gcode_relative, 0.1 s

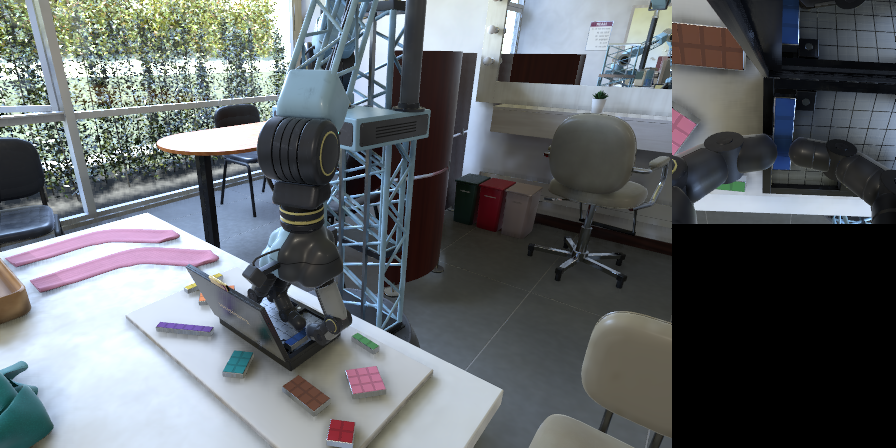R 566 522 48, -1 0 -100, 11 -99 0, 8, tips 0 -17 158, 30 111 168, 0 14 160, -30 111 168. Base. Camera 887 933 438, -63 -68 -38, -74 68 1

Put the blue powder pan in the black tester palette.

G91 G1 X0.2 Y0.0 Z-1.4 A0.0 B0.0 C0.0 S0.0
